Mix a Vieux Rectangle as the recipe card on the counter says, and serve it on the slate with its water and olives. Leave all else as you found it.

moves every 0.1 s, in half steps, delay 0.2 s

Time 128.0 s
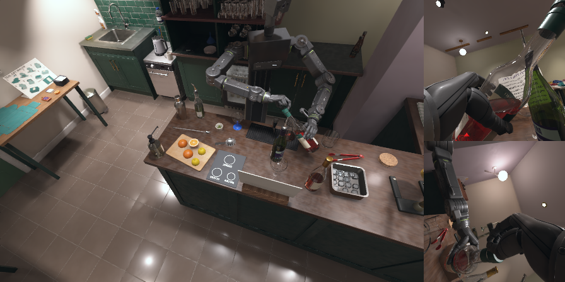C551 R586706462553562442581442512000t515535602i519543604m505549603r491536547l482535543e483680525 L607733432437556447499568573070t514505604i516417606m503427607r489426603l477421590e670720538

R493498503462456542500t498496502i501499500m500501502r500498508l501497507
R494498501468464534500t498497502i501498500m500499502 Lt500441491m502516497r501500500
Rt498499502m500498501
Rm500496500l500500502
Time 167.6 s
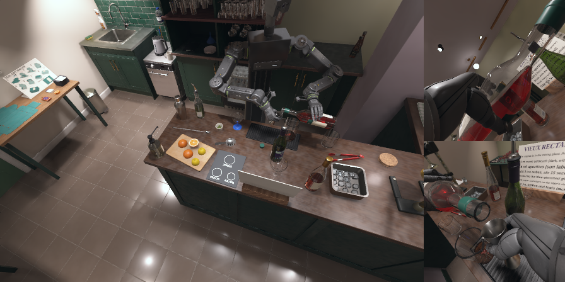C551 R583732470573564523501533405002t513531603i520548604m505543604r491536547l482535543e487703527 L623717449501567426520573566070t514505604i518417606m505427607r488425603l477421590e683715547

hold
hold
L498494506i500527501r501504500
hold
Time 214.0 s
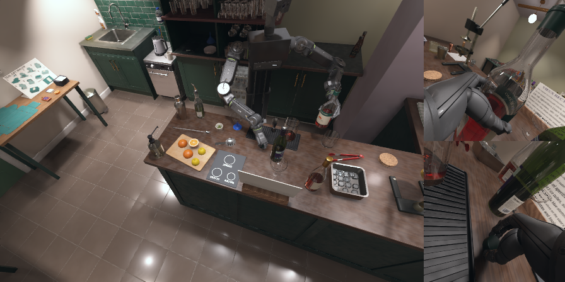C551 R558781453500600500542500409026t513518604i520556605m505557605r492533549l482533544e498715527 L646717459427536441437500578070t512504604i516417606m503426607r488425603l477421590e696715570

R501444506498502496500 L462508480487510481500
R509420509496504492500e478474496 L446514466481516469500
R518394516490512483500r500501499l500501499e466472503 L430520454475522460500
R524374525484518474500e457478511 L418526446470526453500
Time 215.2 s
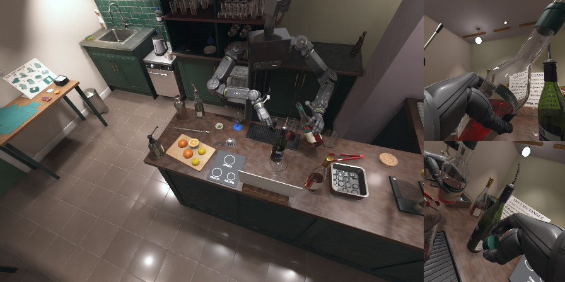C551 R565730462534590471510466406026t513518604i521556605m505557605r491536547l482535543e481710534 L614730436437555446486561578070t514505604i516418606m503426607r488426603l477421590e674722543

R560378516471524454500 L481500491
R569398508475520460500 L493498500495502494500
R562426503481514469500
R547452500486510478500
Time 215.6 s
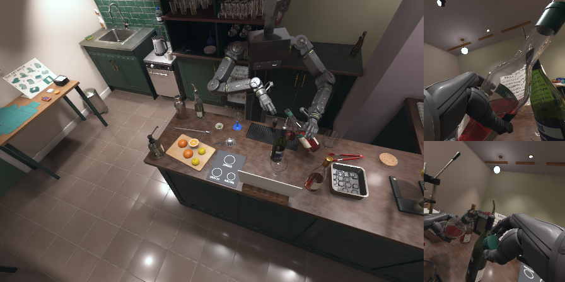C551 R572708465549572451485451414026t513518604i521556605m505557605r491536547l482535543e488714531 L608733432440558445499568573070t514505604i517417606m503427607r488426603l477421590e670721539

R526474502
hold
L498492506t502442490
R499498504498500499500 L498492506500500497500
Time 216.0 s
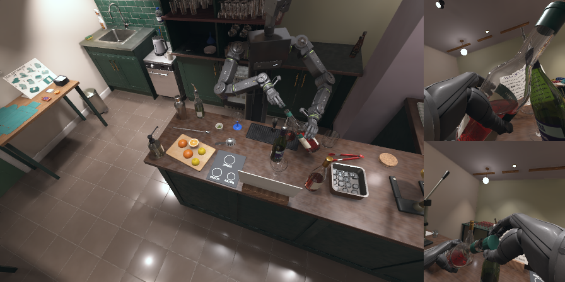C551 R580700464554562443475448419026t513518604i521556605m505557605r491536547l482535543e496716529 L608733432440558445499568573070t514505604i517417606m503427607r488426603l477421590e670721539

R499498504
hold
Lt501442490r501504500
hold
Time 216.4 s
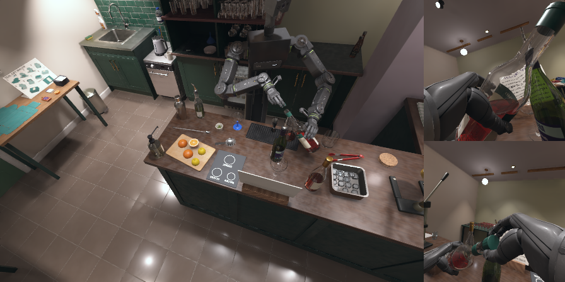C551 R580700464554561443474447419026t513518604i521556605m505557605r491536547l482535543e496716529 L608733432441559445499568573070t513505604i517417606m503427607r488426603l477421590e670721539

hold
Lr500506500
hold
hold
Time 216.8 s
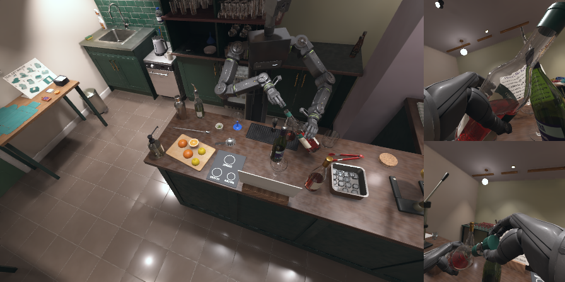C551 R580700464554561443474447419026t513518604i521556605m505557605r491536547l482535543e496716529 L608733432441559445500568573070t512505604i517417606m503426607r489425603l477421590e670721539

hold
R498498503
R500502500
R501506496498500499500
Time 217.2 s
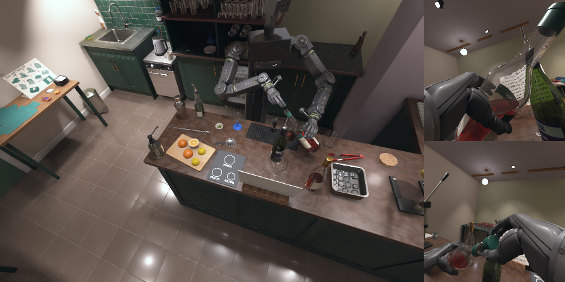C551 R580700464554561443474447419026t513518604i521556605m505557605r491536547l482535543e496716529 L608733432441559445500568573070t512505604i517417606m503426607r488425603l477421590e670721539

R503510492
R505512489498500496500
R505512489
R504512491
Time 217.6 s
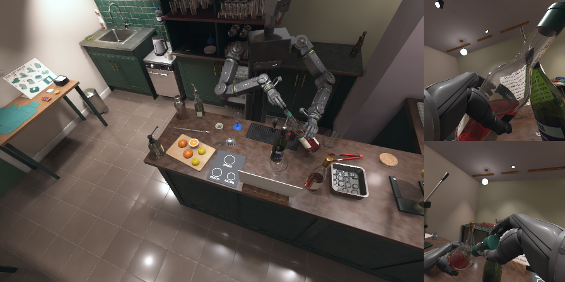C551 R581701462555561443474447419026t513518604i521556605m505557605r491536547l482535543e497717529 L608733432441559445500568573070t512505604i517417606m503426607r488425603l477421590e670721539

hold
R500502500
Rt502513497r500501500
hold
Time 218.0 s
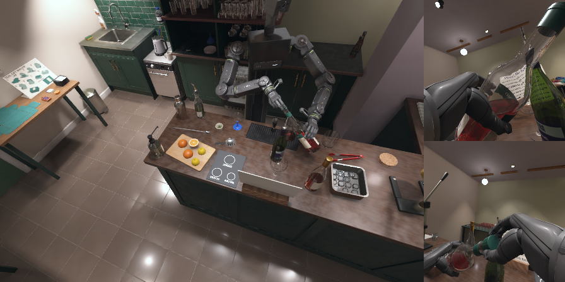C551 R582703460556560442473447419026t513518604i521556605m505557605r491536547l482535543e497718529 L608733432441559445499568573070t512505604i517417606m503426607r488425603l477421590e670721539

Lt504442490
hold
hold
hold
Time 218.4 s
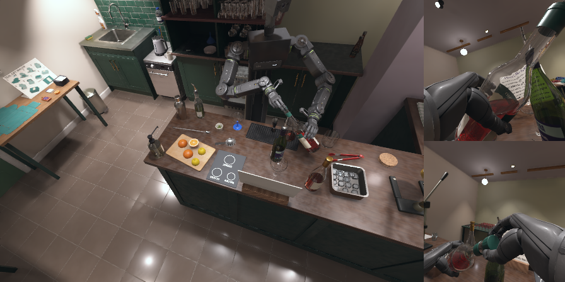C551 R582703460555560442473447419026t514519604i521556605m505557605r491536547l482535543e498718529 L608733432441559445500568573070t512505604i517417606m503426607r488425603l477421590e670721539

hold
hold
R498496503497498500500
R498496503490492507500
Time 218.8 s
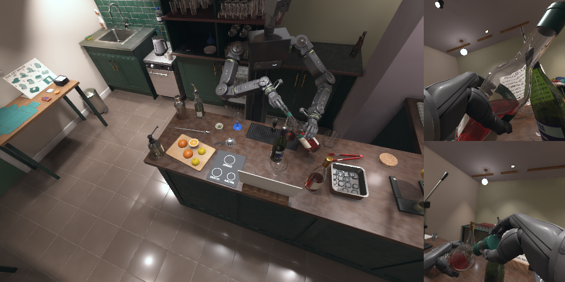C551 R582703460555560442473447419026t514519604i521556605m505557605r491536547l482535543e498718529 L608733432441559445500568573070t512505604i517417606m503426607r488426603l477421590e670721539

R499498502480480518500
R500498503461460536500
R500498503446442554500
R501498506435430566500
